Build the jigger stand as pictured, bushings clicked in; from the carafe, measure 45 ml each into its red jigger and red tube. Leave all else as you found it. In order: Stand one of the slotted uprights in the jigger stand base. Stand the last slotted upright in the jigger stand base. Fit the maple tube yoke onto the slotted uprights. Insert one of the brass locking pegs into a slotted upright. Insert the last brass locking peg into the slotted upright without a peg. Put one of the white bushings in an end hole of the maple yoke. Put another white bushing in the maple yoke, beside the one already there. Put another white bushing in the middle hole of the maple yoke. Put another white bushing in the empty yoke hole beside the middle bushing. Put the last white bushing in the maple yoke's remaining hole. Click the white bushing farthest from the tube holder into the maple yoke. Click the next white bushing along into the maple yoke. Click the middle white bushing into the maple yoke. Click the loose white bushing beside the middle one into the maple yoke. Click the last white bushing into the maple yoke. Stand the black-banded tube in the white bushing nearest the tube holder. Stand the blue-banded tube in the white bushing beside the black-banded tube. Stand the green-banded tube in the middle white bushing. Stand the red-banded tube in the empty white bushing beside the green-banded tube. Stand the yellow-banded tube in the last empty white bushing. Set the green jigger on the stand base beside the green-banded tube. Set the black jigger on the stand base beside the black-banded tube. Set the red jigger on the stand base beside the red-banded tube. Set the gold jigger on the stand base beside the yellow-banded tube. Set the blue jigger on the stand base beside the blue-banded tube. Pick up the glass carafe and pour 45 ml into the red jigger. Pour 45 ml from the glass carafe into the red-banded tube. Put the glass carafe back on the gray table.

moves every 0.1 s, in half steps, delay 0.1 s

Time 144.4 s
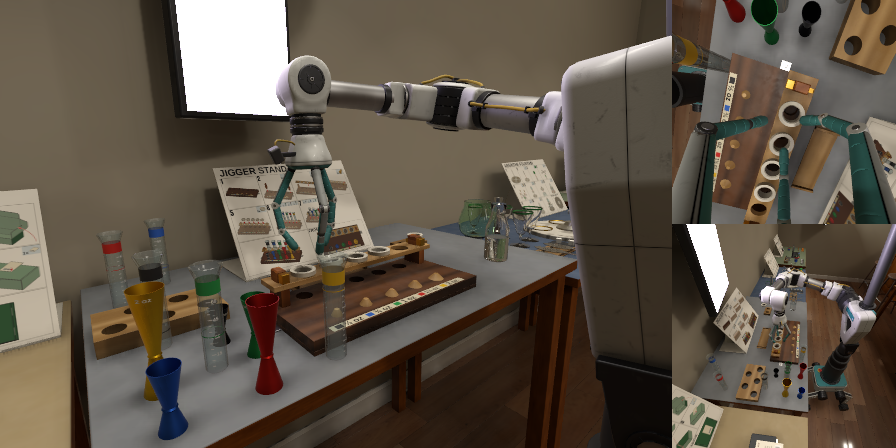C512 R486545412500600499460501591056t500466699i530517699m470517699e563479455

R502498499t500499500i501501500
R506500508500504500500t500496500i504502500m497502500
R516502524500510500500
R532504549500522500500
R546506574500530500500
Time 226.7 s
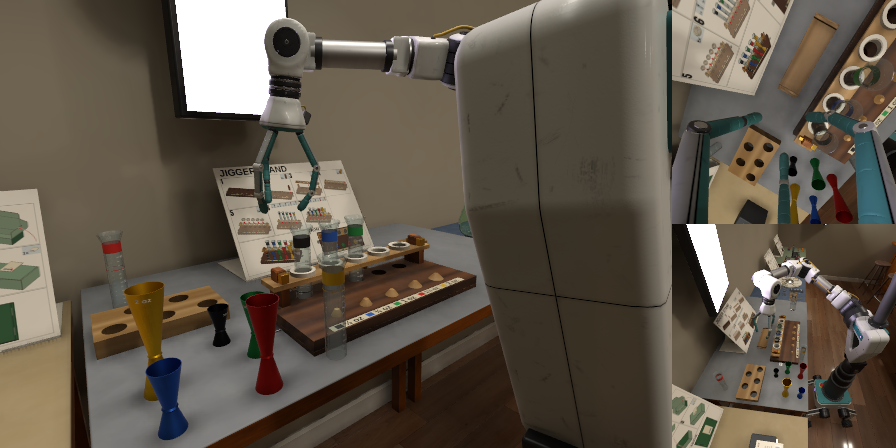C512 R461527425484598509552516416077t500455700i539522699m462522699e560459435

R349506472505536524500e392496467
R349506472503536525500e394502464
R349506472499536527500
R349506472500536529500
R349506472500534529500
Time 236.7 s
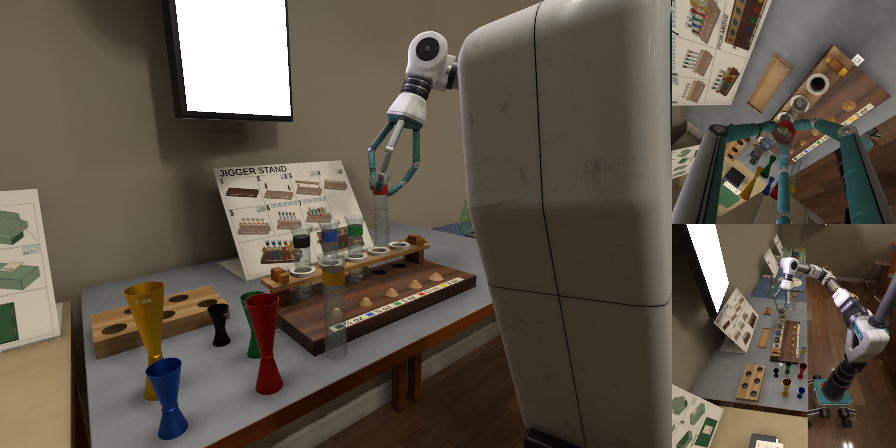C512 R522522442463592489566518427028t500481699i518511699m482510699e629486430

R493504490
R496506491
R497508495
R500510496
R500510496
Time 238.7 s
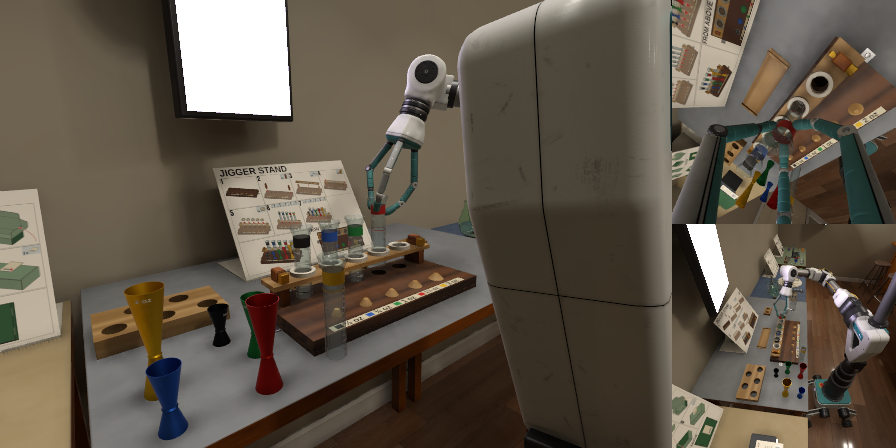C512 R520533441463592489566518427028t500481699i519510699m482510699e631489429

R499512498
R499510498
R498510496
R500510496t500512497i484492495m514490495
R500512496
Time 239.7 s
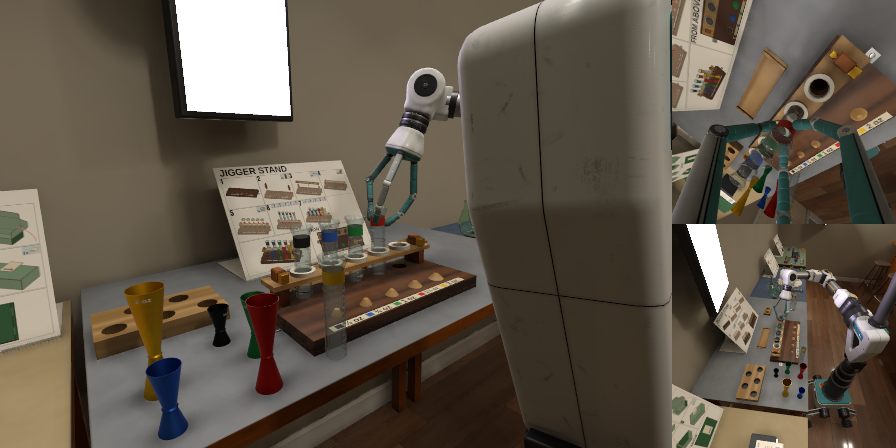C512 R520540441463592489566518427028t500481699i518510699m482510699e632491428

R500510496
R501510497
R501508497i486491495
hold
hold
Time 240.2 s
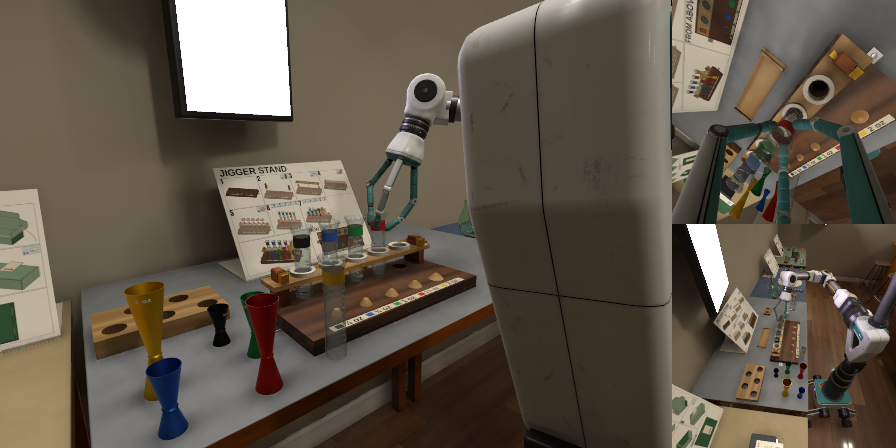C512 R520542441462592489566518427028t500481699i518510699m482510699e632491428

R498502496t499513496i483489493m518489493
Rt499515495i481488492m520488492
R501498497t499517494i479487491m522487491
R501496497i480487492
hold
Rt499516495
hold
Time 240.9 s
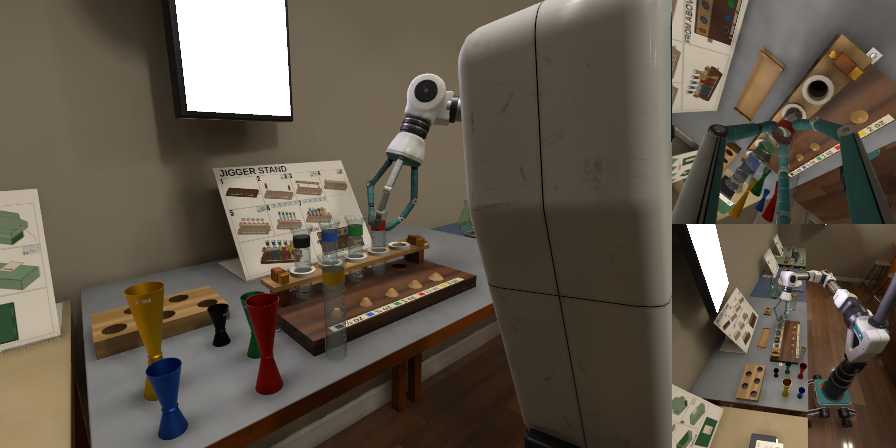C512 R520542441463592489566518427027t500481699i518510698m482510699e632491428

hold
R498498496t499513496i484490493m518489493
Rt500505499i494496498m507496498
Rt500499500i501500500m499500500
Rt500499500i501500500m499500500
Rt500498500i501501500m499501500
Rt500498500i501501500m499501500
Rt500494500i504502500m496503500
Rt500491500i508504500m493505500
Ri506504500m494504500
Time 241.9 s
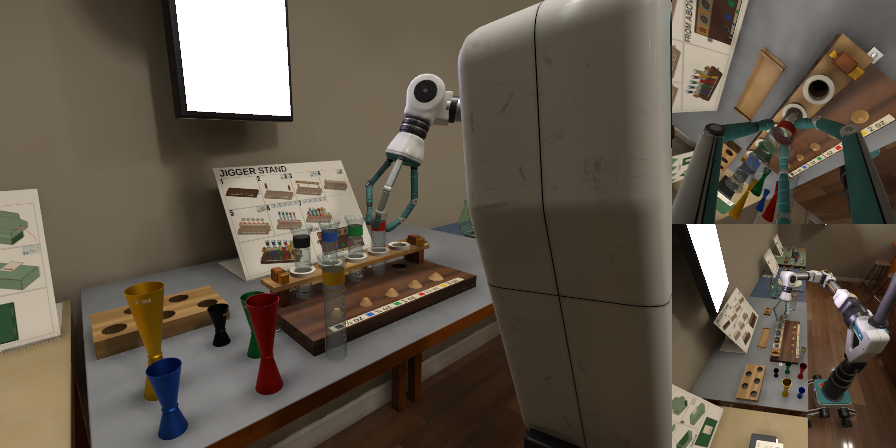C512 R520542441463592489566518427042t500473699i524513699m476514699e632491428

Rt500496500
hold
hold
R511496499
R523496502
R540498505
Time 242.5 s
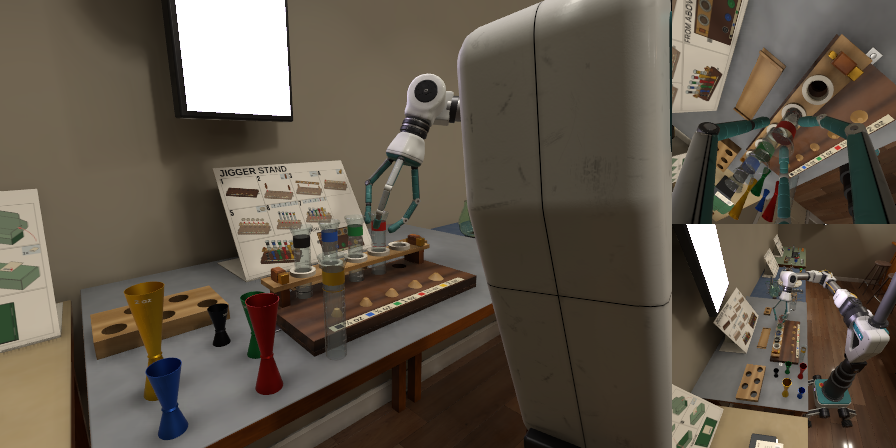C512 R522542442463592489566518427050t500469699i527516699m473516699e634492427

R549498510
R549498510
R539498508
R523498502500500500500
hold
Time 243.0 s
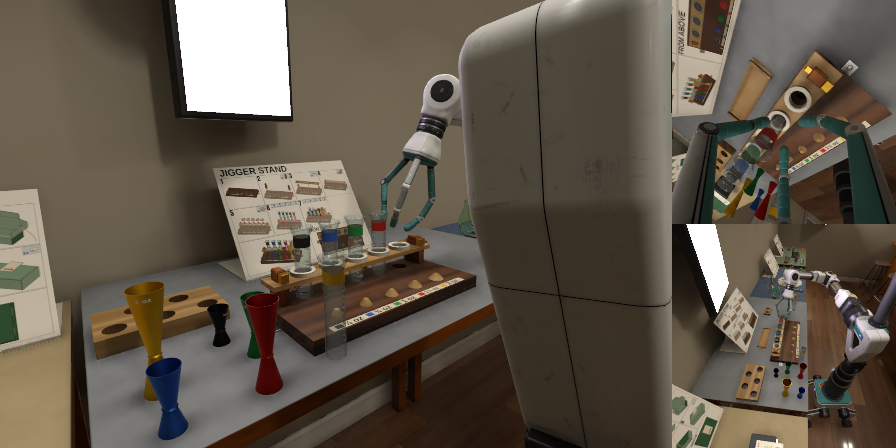C512 R531542444462592489566518427050t500469699i527516699m473516699e640494422

hold
hold
R498488496t500496500i503502500m497502500
R499474498t500495500i505502500m496502500
R499454498
R498436496
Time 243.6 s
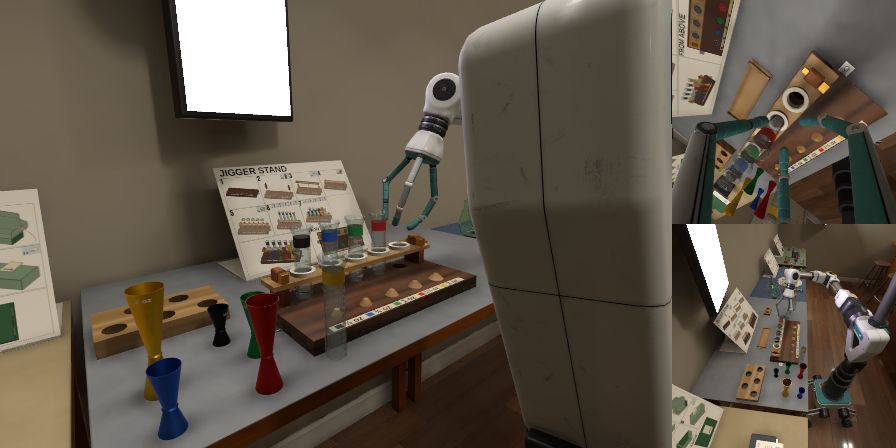C512 R531540444462592489566518427057t500465699i530517699m470517699e640494422

R498418492
R494410487
R486420471501498497500
R474438450503496492500
R461464421506494488500
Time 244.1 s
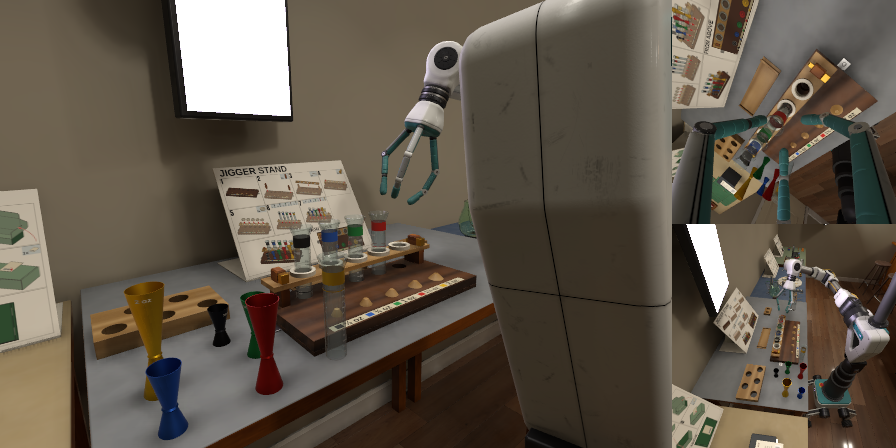C512 R530523441463592489566518427059t500464699i532518699m469518699e634490426

R449486396507494486500
R440504378508492483500
R434510370508492481500e414446538
R432514366508490481500e399438539
R431514364507490481500e384434535
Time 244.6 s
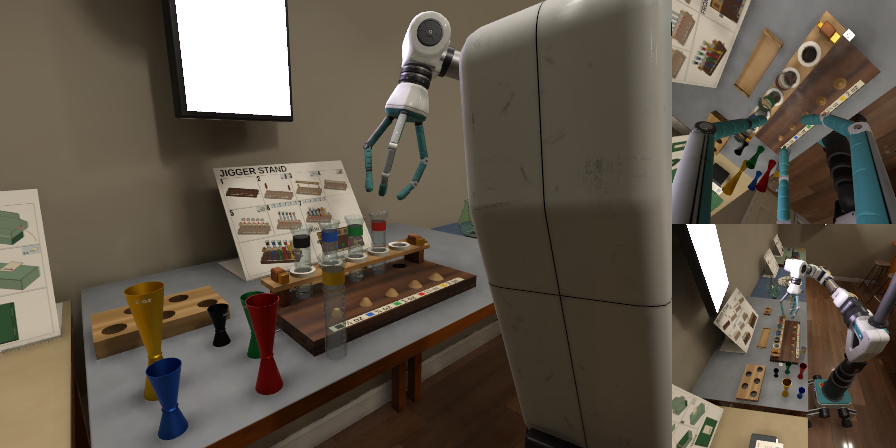C512 R519522418475597493572514432059t500464699i532518699m469518699e617479435

R433516363507490481500e364438531
R434516365507492481500e352438524
R434516365507492481500e339436510
R435514367505492482500e334438495
R440514378503492483500e340446480
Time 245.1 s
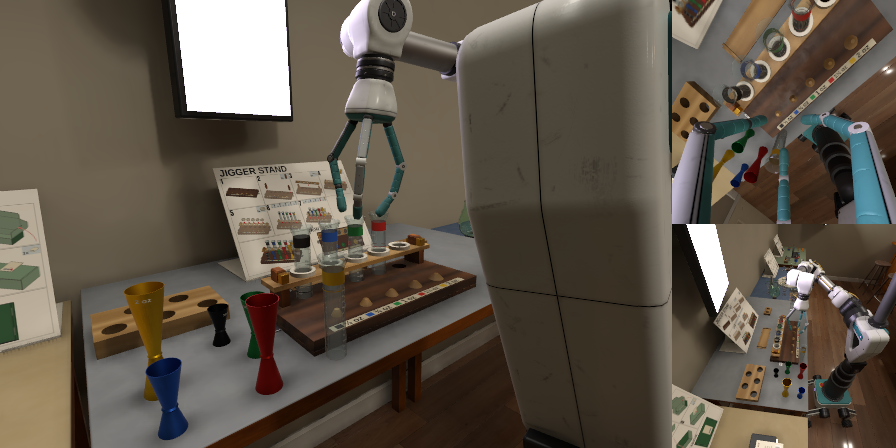C512 R505526389490599498578506437059t500464699i532518699m469518699e581463439

R448512394504492485500
R462510419502494490500
R475506443501496493500
R488502470
hold
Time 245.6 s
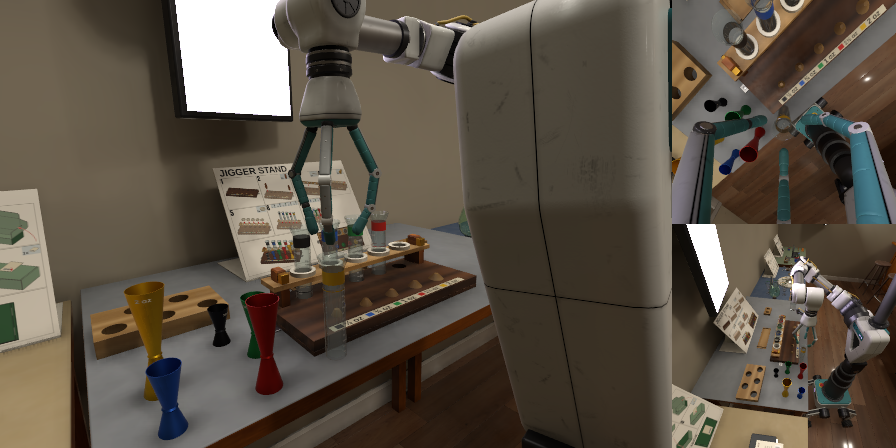C512 R496529371500600500581500441059t500464699i532518699m469518699e558456434

hold
hold
hold
R498498496
hold
hold
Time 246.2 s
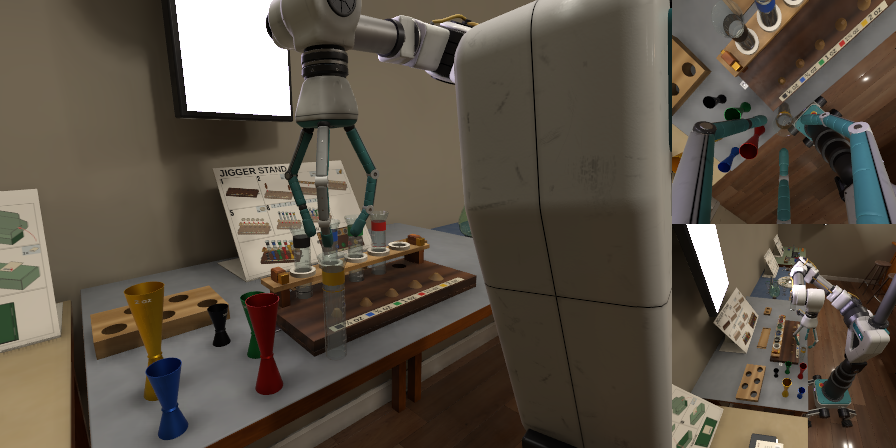C512 R496529370500600500581500441059t500464699i532518699m469518699e557456434

hold
R500504496
R500512496
R501526493
R501538493
R501548493
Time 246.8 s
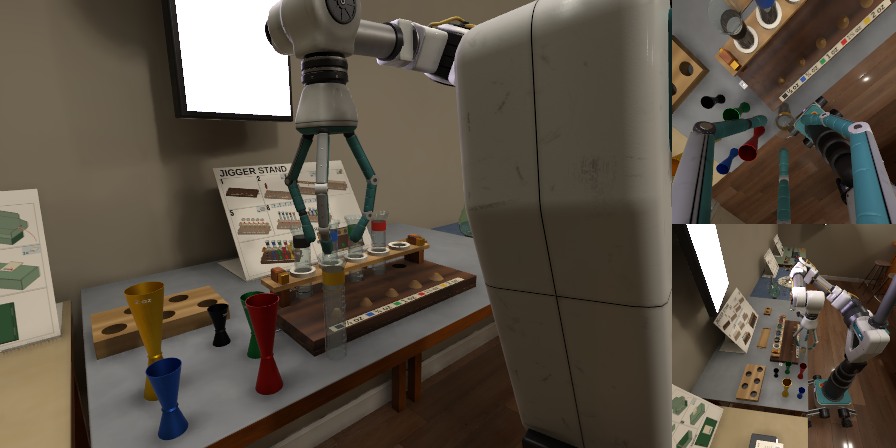C512 R496533370500600500581500441059t500464699i532518699m469518699e556458434

R500552496
R500548496
R500538496
R500524496
R501512497
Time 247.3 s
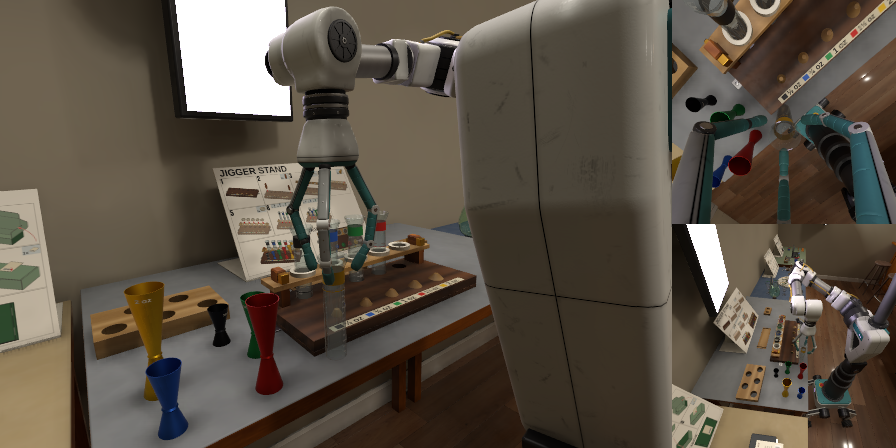C512 R496543369500600500581500441059t500464699i532518699m469518699e554463435

hold
hold
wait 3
Rt500505500i496498500m504498500
Rt500511500i491495500m509495500
Rt500512500i490495500m510495500
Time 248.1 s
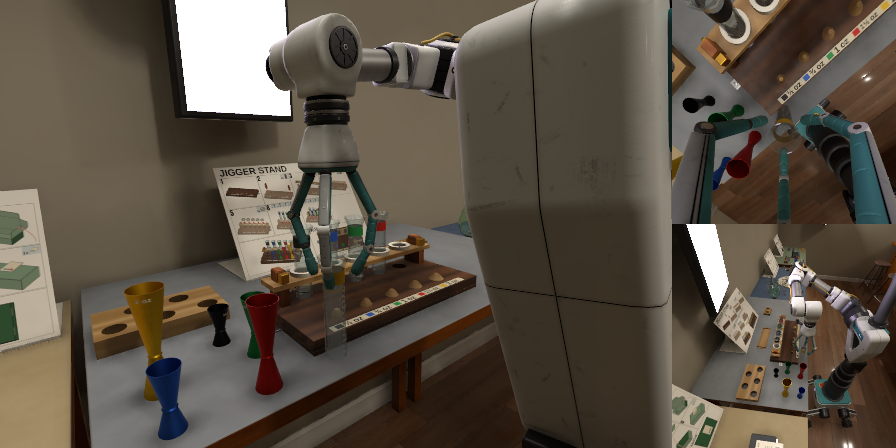C512 R496543369500600500581500441050t500470699i528516699m473516699e554463436

Rt500512500i490495500m510495500
Rt500505500i491495500m509495500
Rt500505500i497498500m503498500
Rt500501500i501500500m499500500
Rt500508498i493496498m507496498
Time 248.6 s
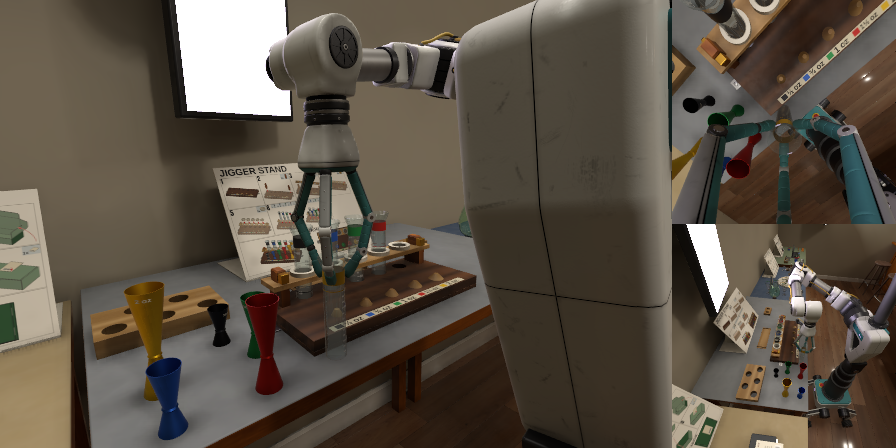C512 R496543369500600500581500441030t500480700i519511699m482511699e554463436

R498500496t500513495i483490494m517490494
Rt500515495i480489493m519489493
R498494496t500511497i485491495m515491495
R501484497t500510497
R504468498e517486499
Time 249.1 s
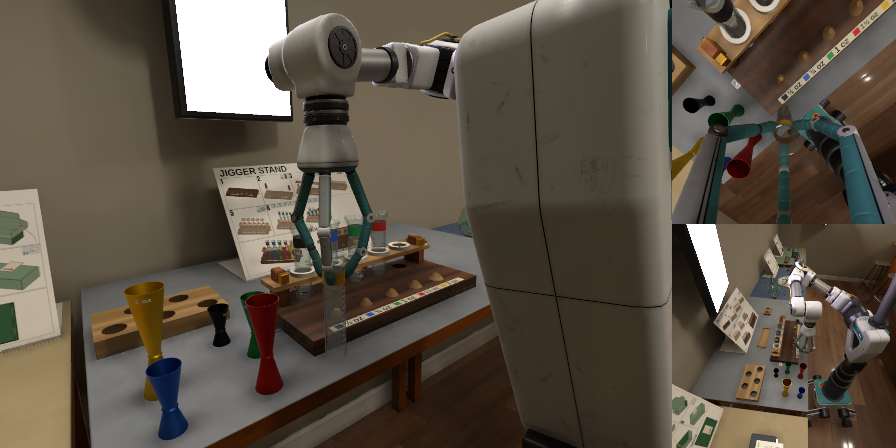C512 R496543369500600500581500441026t500482699i518511699m483510699e554463435

R510450502e530476499
R523438511
R542432524
R570438540
R594450558
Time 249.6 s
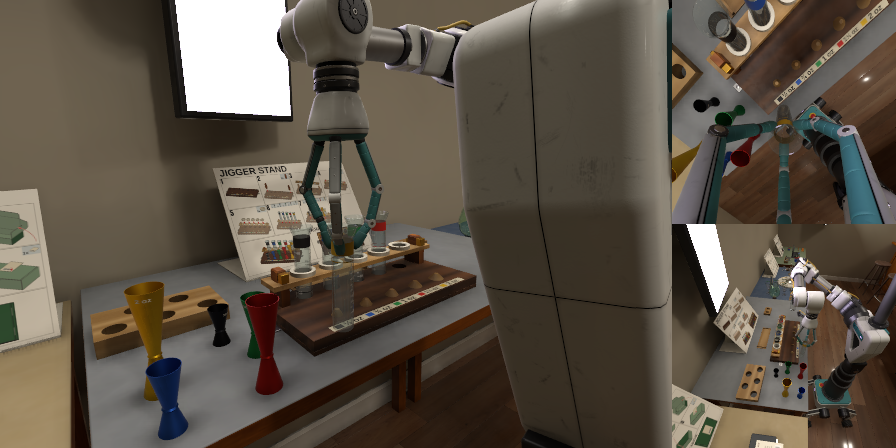C512 R502531373500600500581500441026t500482699i518511699m483510699e565458436

R611458567
R618464572e668542509
R619466574t500512496i483490493m517491493e671548497
R617468575t500514495i480488492m520490492e667552483
R606470580t500516495i478487491m522488491
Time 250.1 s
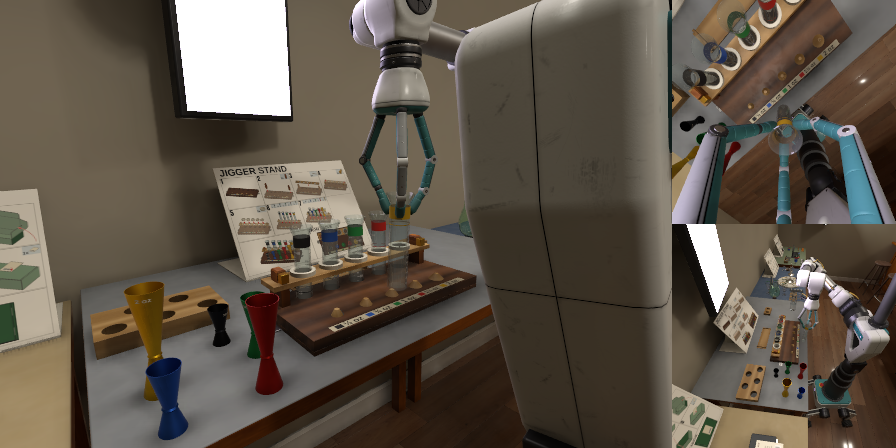C512 R528523390499600499581500441026t500482698i518510699m484510699e601467437

R585474590
R554480605t500515495
R523486620
R500492631
R486496639
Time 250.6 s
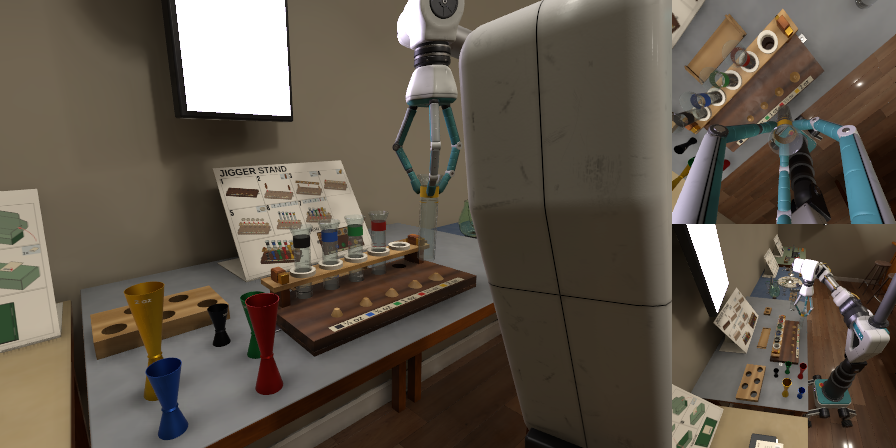C512 R539519414500600499581500441025t500482698i518510699m484510699e620478433

R479498643
R477498644e489502505
R476500633e486498507
R480502616e484498508
R483506590e486500507
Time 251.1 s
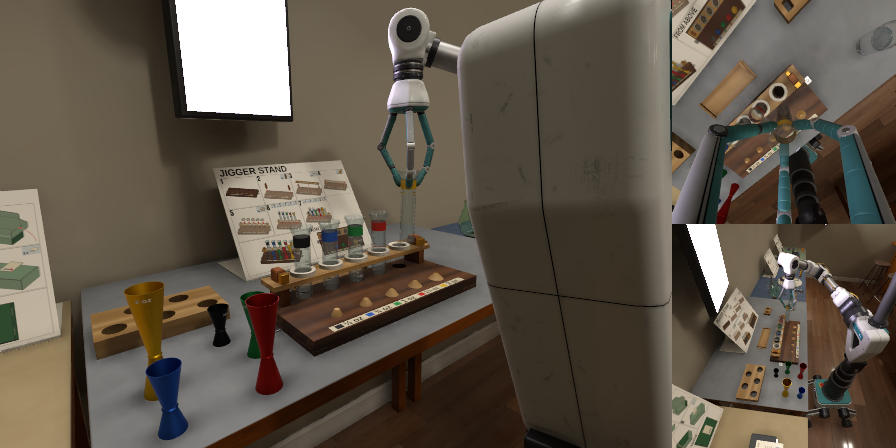C512 R535519444500600498581499441025t500482698i518510699m484510699e617479435

R488508559
R490508531
R494506512t500509498i484491495m515492495
hold
hold
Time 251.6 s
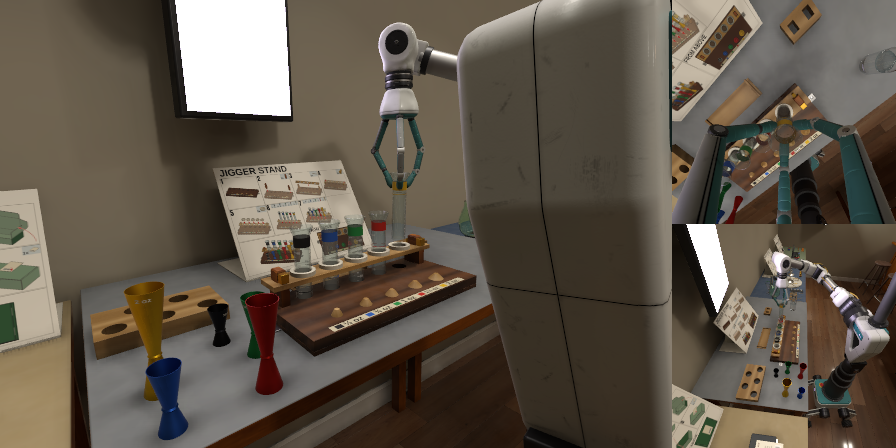C512 R533521453500600499581499441026t500482699i518510699m483510699e615478435

Rt500510497i484492494
hold
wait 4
R500498496
R501498493498500501500
R500500491
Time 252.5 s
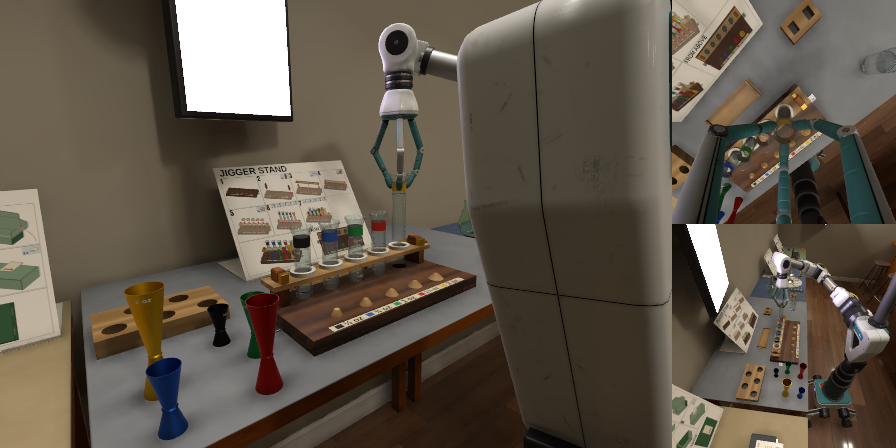C512 R533522452500600500581500441026t500482699i517510699m483510699e615479435

R499502489
R499504489497500499500
R500506491
R499508494
R500510496
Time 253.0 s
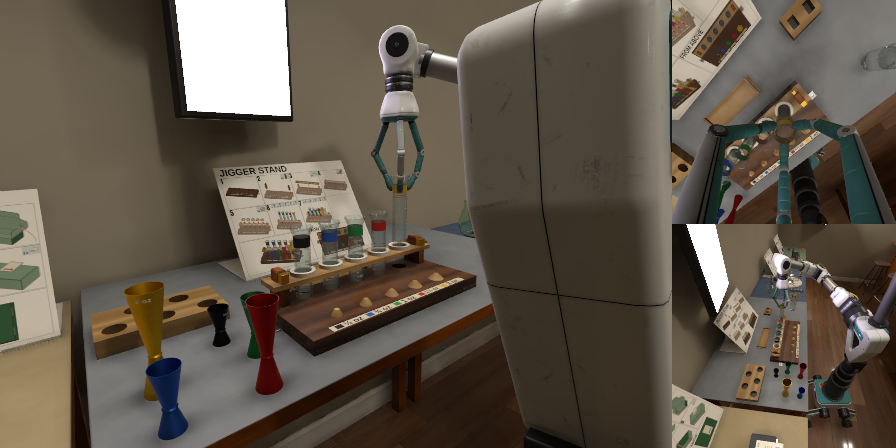C512 R533523451500600498581499441026t500482699i517510699m483510699e616479435

R498512496
R499512498
R499512498
R501510497i485491495m516493495
R500510496
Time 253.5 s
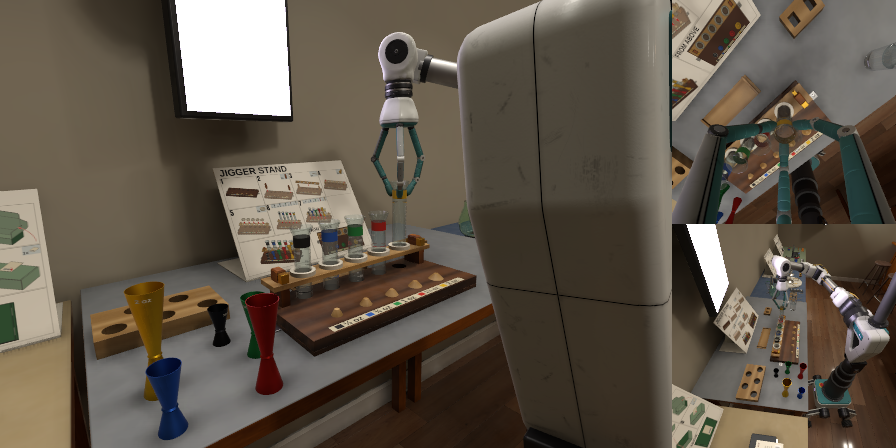C512 R533526451500600498581498441026t500482699i517510699m483510699e616480435

R500510496
R500512496
R499512498
R499512498
R499512498
